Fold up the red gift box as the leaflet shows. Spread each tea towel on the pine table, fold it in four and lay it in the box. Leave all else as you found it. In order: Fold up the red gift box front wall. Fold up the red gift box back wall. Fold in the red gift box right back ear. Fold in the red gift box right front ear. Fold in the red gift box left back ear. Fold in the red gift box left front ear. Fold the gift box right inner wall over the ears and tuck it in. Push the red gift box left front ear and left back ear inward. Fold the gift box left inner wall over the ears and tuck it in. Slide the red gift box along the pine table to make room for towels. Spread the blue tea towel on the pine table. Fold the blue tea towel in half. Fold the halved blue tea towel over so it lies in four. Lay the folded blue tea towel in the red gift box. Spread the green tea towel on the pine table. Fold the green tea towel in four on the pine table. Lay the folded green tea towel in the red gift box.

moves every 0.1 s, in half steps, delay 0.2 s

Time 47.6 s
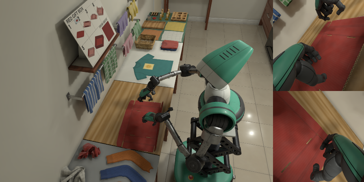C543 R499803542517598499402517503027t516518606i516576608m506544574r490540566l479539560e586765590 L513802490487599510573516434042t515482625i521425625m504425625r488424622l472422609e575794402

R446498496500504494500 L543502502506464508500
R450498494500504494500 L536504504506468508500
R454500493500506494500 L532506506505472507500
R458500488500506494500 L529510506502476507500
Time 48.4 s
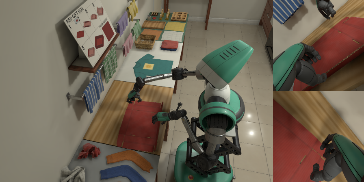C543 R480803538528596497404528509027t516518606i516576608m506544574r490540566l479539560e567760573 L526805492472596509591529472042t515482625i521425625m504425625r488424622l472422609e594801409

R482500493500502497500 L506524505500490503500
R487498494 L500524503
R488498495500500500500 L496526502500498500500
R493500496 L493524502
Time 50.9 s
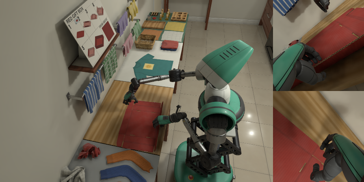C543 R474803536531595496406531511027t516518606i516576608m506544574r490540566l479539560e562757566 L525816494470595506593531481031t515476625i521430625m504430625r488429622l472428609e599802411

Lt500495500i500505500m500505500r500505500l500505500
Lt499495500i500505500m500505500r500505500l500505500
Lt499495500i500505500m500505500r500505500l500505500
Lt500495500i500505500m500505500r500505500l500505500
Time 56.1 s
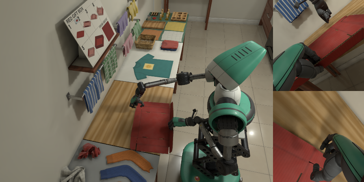C543 R487812534533594494407534517027t516518606i516576608m506544574r490540566l479539560e576757555 L550817490459591511587542476000t515459624i520446625m504447625r488449621l473450609e619798398

L499498502500508497500t502472487
L499498502500512497500i499516493
L500498503500516497500r500503499
L502500504502516501500m500506497r500502499
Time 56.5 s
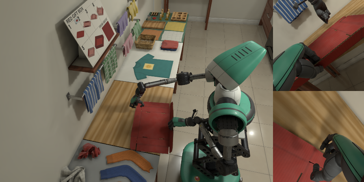C543 R487812534533594494407534517027t516518606i516576608m506544574r490540566l479539560e576757555 L550817490460591512587541473000t515459624i518446625m505447625r488450621l473450609e617798397

L502502504503516505500
L504506501505512510500
L506508500505508510500
L506510500505504510500i501518492
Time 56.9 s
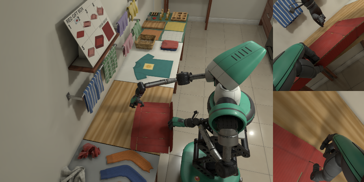C543 R487812534533594494407534517027t516518606i516576608m506544574r490540566l479539560e576757555 L550817491460590518582544464000t515458624i519445626m504448625r488451620l473451609e615795391

L506508500504502508500
hold
hold
Li501519492r500499500
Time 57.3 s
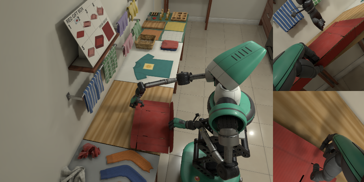C543 R487812534533594494407534517027t516518606i516576608m506544574r490540566l479539560e576757555 L551818491455587521578550463000t515458624i518444626m504448625r488451620l473451609e616794389

hold
R498498499
R495496493500500503500
R493494486500498506500 Lt501474488m500505498r500501500
R490490478502496510500
R485488471502496513500
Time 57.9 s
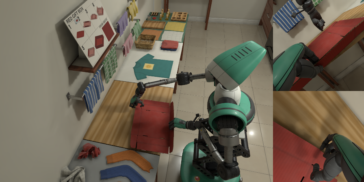C543 R486812533532595494407533517027t516518606i516576608m506544574r490540566l479539560e576757555 L551818491455587521578550463000t515458624i517445625m504447625r488450620l473451609e617794389

R483486465501496514500 Li503520491
R483488465501496514500
R481488466503496515500
R483488470504496514500 Lt499474487i500519491r500501500
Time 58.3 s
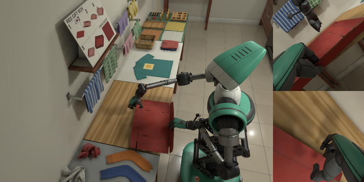C543 R483809527524597496404524514027t516518606i516576608m506544574r490540566l479539560e576757553 L551818491455587521578550463000t515458624i519444626m504447625r488451620l473451609e617794389

R488490474501496511500
R491492482501498508500
Li503520491r500502499
hold
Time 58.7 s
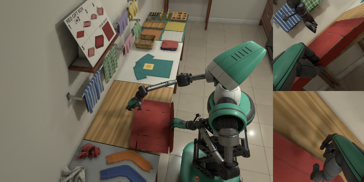C543 R480807521515599498402515512027t516518606i516576608m506544574r490540566l479539560e576758552 L551818491455587521578550463000t514458624i516445625m504447625r488451621l473451609e617794389

hold
Li499518492m500504498
Li497516493
Lt497473487i496514494
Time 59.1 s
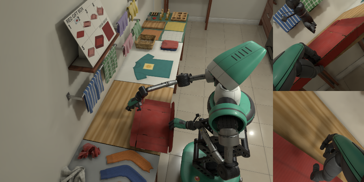C543 R479807521514599498402514512027t516518606i516576608m506544574r490540566l479539560e576758552 L551818491455587521578550463000t516458624i523445626m504448625r487451620l473451609e617794389

Rt504502501i500503502m500500501
Rt526515504i500519507m500499515r500499505l500500501 Li498517492m501505498r501504498
Rt546535497i503544504m498529545r499507531l500500514
Rt548553483i505554494m497582544r494547553l493522540
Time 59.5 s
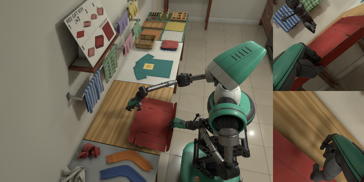C543 R479807521514599498402514512027t518519607i516578609m506544575r490540566l479539560e576758552 L551818491455587521578550463000t516458624i522445626m503447625r487450621l473451609e617794389

Rt526562469i508542488m499602515r494592535l481564537 Lt500475488i502519492
Rt497555469i508523487m501578487r494593503l480581510
Rt487536478i506510491r496557482l485559490
Rt489516489i503502497m500508493l496519490
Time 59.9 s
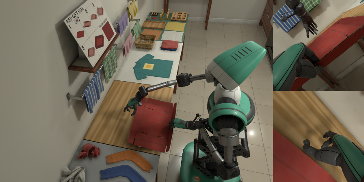C543 R479807521514599498402514512040t572578589i522635605m504631620r485604621l467578605e576758552 L551818491455587521578550463000t513458624i517445625m504446625r487450621l473451609e616794389

Rt496503499i500485509m500492505r500500499l499503497
Rt502497503i498460513m500468512r502481510l502492505
Rt505494505i497448505m500448507r503457510l506475507
Rt503495504i498458496m500449497r503450501l509460503
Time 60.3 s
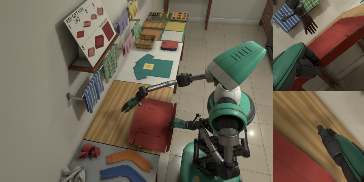C543 R479807521514599498402514512020t560602574i526632606m504642612r483637605l458616592e576758552 L551818491455587521578550463000t513458624i517445625m504447625r487450621l473451609e616794389

Rt503496504i499480494m500470493r502460492l508462495
Rt502498501i500493496l504478492
Rt501499501i500497498m500496498
Li503520491r501505498
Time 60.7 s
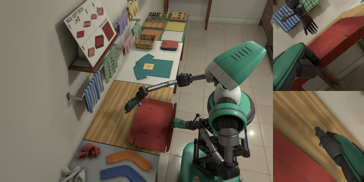C543 R479807521514599498402514512000t564596579i523583607m504587613r486582607l468573594e576758552 L551818491455587521578550463000t513458624i517445625m504447625r487450621l473451609e616794389

R500500503500496500500
R502502507500492500500
R506504515500486500500 L500500500502500501500i501517492e494500498
R509508521498478499500 Le494498498
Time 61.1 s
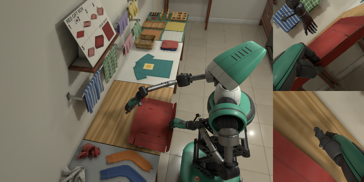C543 R479807521514599499401514510000t564596580i523580605m504584611r487578606l468569592e576758553 L551818491455587521578550463000t514458624i520445625m504447625r487450621l473451609e616794389

R509512523498474499500 L502502501t499474488i498515493r502505498
R509514523500474500500 Lt496473488i494510496m500503499
R510518522500474500500 L500502500500500503500
R510520519500474500500 L498502499t497474488i499515494m500504498r501506497
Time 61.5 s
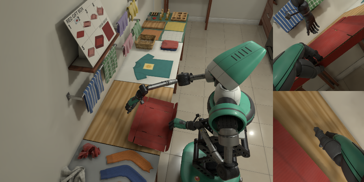C543 R481809525514599501401514494000t564596580i523580605m504584611r487578606l468569592e578760557 L551818491454586522578551463000t516459624i523446625m504447625r488450621l473451609e616793389

R509522518500474500500 Lt498475488i499517492m501506497r501507496
R507522516500474500500
R508524515498474499500 L500502500502500501500i497516493m501505498
R510530513498474499500
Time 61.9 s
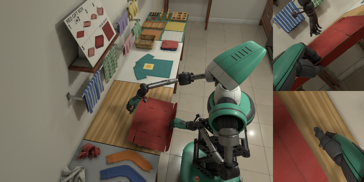C543 R483813530513599504404514476000t564596580i523580605m504584611r487578606l468569592e580762560 L551819491453585522577552463000t515458624i523445626m504447625r488450621l473451609e616793389

R508530512500478500500
R505524507500484500500 L501500498
R503514503500490500500 Li499517492r501506497
hold
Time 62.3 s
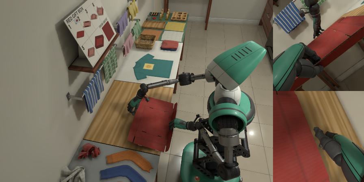C543 R484819532513599506410514460000t564596580i523580605m504584611r487578606l468569592e581763560 L551819491452585523577553463000t515458624i520445625m504446626r488450621l473451609e616793388

hold
Li503519491
hold
R506500500
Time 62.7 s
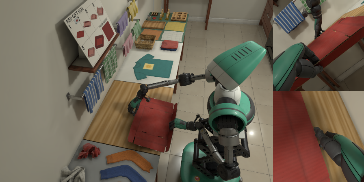C543 R484820532513599506411514457000t564596580i523580605m504584611r487578606l468569592e581763560 L551819491452585523577553463000t513458624i516446625m504446626r488450621l473451609e616793388

R513500498 Li499515494
R521500494e513506522 L499500502499500502500
R523502491e515506523 L499500502
R525502492t504497501
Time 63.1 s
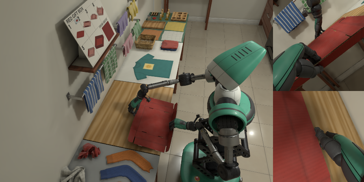C543 R486820532512599506411514457000t561598579i523580605m504584611r487578606l468569592e583764563 L551819491452585522577553464000t514459625i520446625m505447626r488450621l473451609e617793388

R526504491t506496502 Li500516493r500506496
R522504492t509494503
R514504493t512492504
Rt515491504
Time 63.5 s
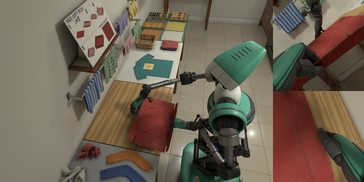C543 R490820531512599505410513458000t552603577i523580605m504584611r487578606l468569592e586766566 L552819491452585522577553463000t514459624i519446625m505447626r487450621l473450609e617793388

Rt517490505 Lt501474488i502517492r502506497
Rt521487505
R507504495t522486505 Lt500486495i502509497m500502499r501503499
Rt523485505 Lt499500500i499500500m500499500r499500500l500501500
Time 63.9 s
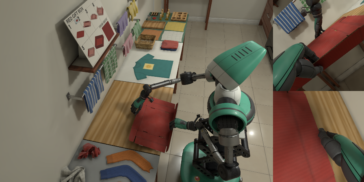C543 R490820531513599505410514459000t552602577i523580605m504584611r487578606l468569592e586766566 L552819491452585522577552463000t514459625i518446625m505447625r487450620l472450610e617793388

Rt522485505 Lt499500500i499499500r499499500l500499500
Rt522484504 Lt499500500i499498500m500498500r499498500l499498500
Rt520485503 Lt500499499i499497500m500497500r500497500l500497500
Rt518486503 Li499496500m500496500r500496500
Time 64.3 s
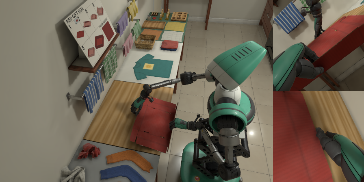C543 R491820531513599505410514459000t562597579i523580605m504584611r487578606l468569592e586766567 L552819491453585522577552463003t513465626i518446625m505447625r487449621l472448610e617793388

Lt501503498i500490500m500492500r500491500l502488499
Lt501508498i501486500m500490500r500487501l502480498
Lt502514497i501483500m500486500r501484501l501481499
Lt502519497i502483500m500484500r501483501l500484500
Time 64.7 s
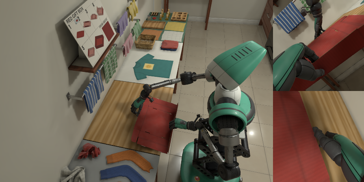C543 R491820531513599505410514459000t570593580i523580605m504584611r487578606l468569592e586766567 L552819491452585522577552463016t514471625i518439625m504440625r487442621l472441610e617793388

Rt508492502 Lt502521497i502485500m500483500r501487501l500488500
Rt506494501 Lt501516498i502492500r500487500l500492500
Rt502497500 Ll500495500
Rt500500499 Lt500502500l499497500
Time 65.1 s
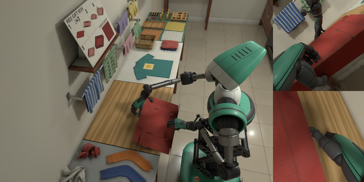C543 R491820531513599505410514458000t577586582i523580605m504584611r487578606l468569592e586766567 L551819491452585522577553463060t516494622i520418625m504421625r488423622l473419609e617793389

Rt497502500 Lt499497501
Rt495505500 Lt499494501l500499500
Rt494505500 Lt499492501
Rt494505499 Lt500492501
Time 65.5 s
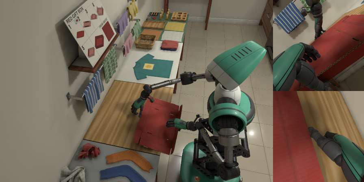C543 R491820531513599506411514457000t576586582i523580605m504584611r487578606l468569592e586766567 L551819491452585522577553463066t516499622i521417625m504418625r487416622l472415609e617793389

Rt494505499 Lt499494501
Rt495504499 Lt499495501
Rt495503499
Lt500499501
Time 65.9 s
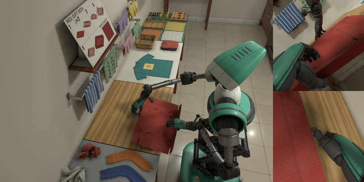C543 R491820531513599506411514457000t569593581i523580605m504584611r487578606l468569592e586766567 L551819491452585522576553463058t515490623i521417625m504418625r487416622l473415609e617793389

L500498500500498497500t500501501
L499496502498498490500
L504482498494500485500
L514462493491504482500
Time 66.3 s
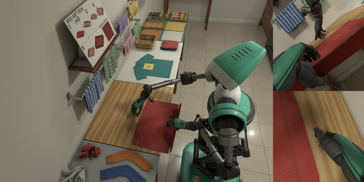C543 R491820531513599506411514457000t564595580i523580605m504584611r487578606l468569592e586766567 L551819491453586521578552464057t515489624i521417625m504417625r487416622l473415609e616794389

L515448492491510482500
L507462495493510489500
L501484498497504495500
hold
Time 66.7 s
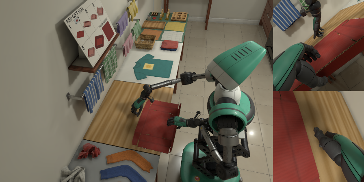C543 R491820531512599506411514457000t564595580i523580605m504584611r487578606l468569592e586766567 L554811490465592519581540458057t515490625i521417625m504417625r487416622l473415609e613794389

hold
R485492503500516500500
R468486507500532500500
R461482509500538500500
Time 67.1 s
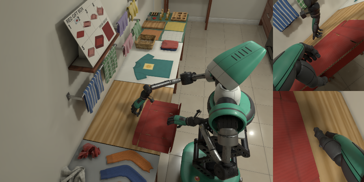C543 R491820531513599506410514458000t564595580i523580605m504584611r487578606l468569592e585766566 L554810490466592518582539457057t515490625i521417625m504417625r487416622l473415609e612794389

R465484507500534500500
R478488505502522501500
hold
hold
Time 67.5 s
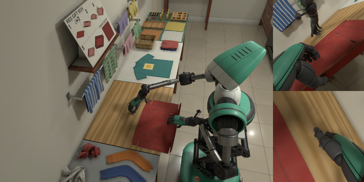C543 R484817532514599502403515481000t564595580i523580605m504584611r487578606l468569592e581763561 L554810490466592518582539457057t515490625i521417625m504417625r487416622l473415609e612794389

hold
Rt508495498l499494503
Rt509496491l501495503
Rt514494490l503495503
